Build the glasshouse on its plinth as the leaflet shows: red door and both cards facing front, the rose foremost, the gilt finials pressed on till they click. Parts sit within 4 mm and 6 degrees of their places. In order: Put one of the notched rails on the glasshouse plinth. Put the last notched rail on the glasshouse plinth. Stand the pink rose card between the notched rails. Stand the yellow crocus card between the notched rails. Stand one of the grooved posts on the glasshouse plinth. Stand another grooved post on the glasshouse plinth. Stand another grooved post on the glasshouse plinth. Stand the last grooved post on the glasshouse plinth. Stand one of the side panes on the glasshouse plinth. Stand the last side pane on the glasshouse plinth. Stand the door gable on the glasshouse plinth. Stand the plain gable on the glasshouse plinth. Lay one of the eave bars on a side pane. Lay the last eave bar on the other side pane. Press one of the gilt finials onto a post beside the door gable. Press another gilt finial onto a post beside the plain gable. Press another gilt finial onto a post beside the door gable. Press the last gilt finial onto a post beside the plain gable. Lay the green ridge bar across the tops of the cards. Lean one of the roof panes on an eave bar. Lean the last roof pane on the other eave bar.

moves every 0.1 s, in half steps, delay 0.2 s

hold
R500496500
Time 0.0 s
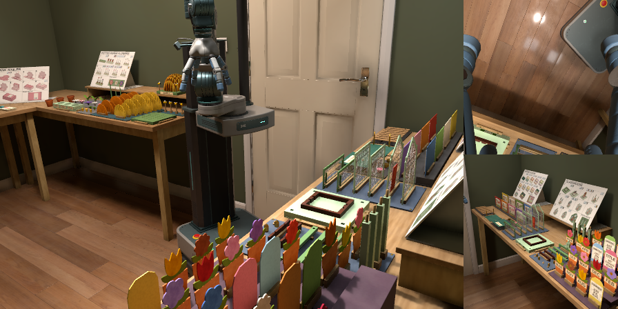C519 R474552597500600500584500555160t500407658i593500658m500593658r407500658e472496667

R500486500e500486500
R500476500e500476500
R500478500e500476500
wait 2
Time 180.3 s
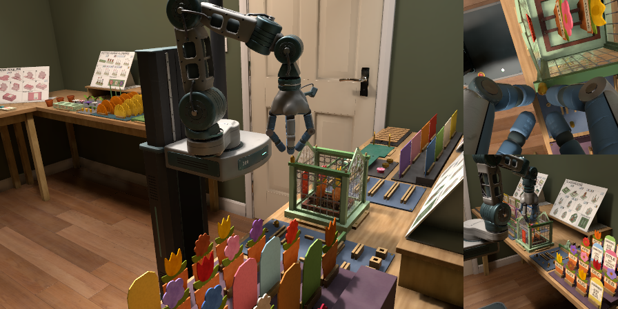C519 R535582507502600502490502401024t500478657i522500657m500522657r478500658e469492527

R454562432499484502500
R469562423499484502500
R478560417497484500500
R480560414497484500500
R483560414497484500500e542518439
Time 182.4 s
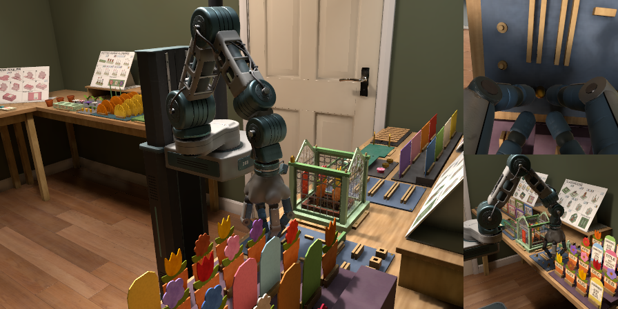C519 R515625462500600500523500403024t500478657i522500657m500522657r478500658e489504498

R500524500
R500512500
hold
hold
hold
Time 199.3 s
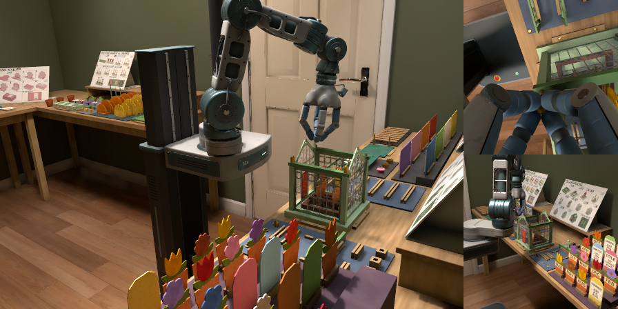C519 R561587540486599497488495401007t500488657i513500657m500515657r487500657e505494528

Ri493501496m499491496r509501496
Rm499491496r509501496
R500500503i492501496m499491495r509501495
R500502503i492501496m499491495r509501495
R502504501i492501496m499491495r509501495
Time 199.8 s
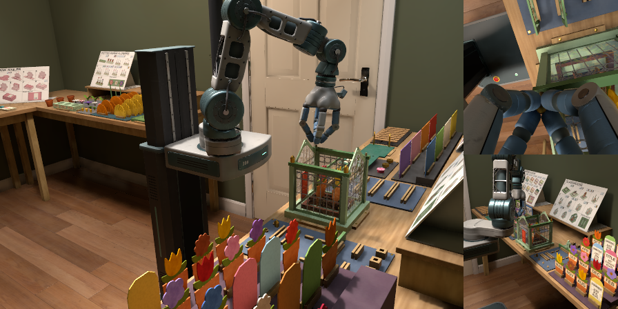C519 R561588540487599497488495401008t500488657i514500657m500515657r486500657e505494528

R502504501i492501496m499491495r509501495
R500504500i492501496m499491495
R500508500i492501496m499491495
R500510500i492501496m499491495
R500510500i492501496m499491495
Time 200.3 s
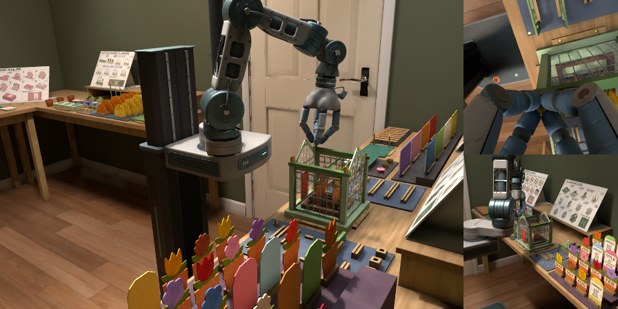C519 R561589540487599497488495401008t500488657i514500657m500515657r486500657e506494528

R500506500i492501496m499491495
R500504500m499491496r509501496
Ri492501496m499491496
R500500500i492501496m499491496
Rt500506497i491501496m499490495r510501495
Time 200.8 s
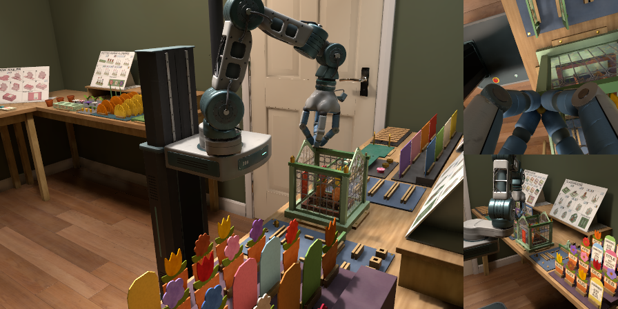C519 R561591540487599497488495401008t500488657i514500657m500515657r486500657e507494528

Ri490501495m498489495r511501494
R500502500t500510494i484501491m498483491r517501490
R500506500t500511494i483501490m498482490r518501489
R500510500i483501490m498482489r518501489
R500514500t500512493i481501488m498479487r521501487
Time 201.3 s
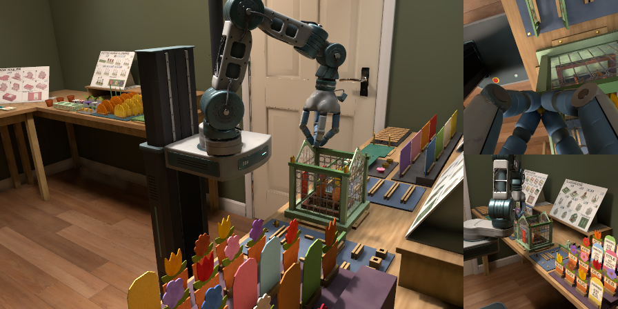C519 R561591540487599497488495401007t500488657i513500657m500514657r487500657e507494528

R500520500t500514492i479501487m498477486r523501486
R498526499t500516491i476501485m498475484r525501484
R498528499t500516491m500475485
R498532499t500516491
hold
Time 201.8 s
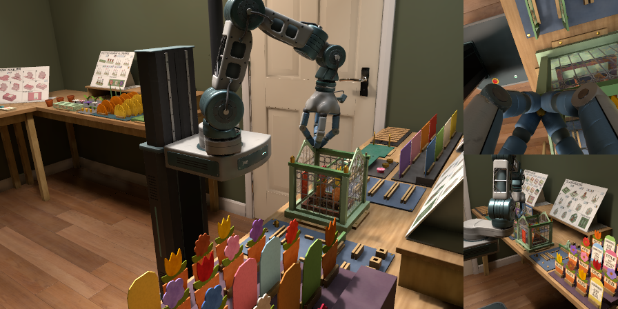C519 R561592540487599497488495401006t500489656i512500656m500514656r487500657e507495528

R497528498
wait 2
R497530498
R496532499
hold
R503502500500500500500i482500489
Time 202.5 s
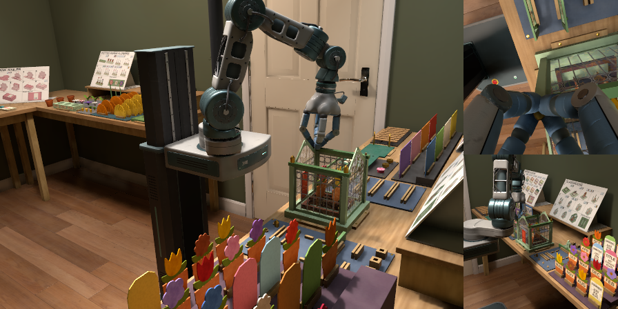C519 R562593540488599497488495401005t500490656i508500653m500514656r484500658e508495529

hold
hold
hold
hold
hold
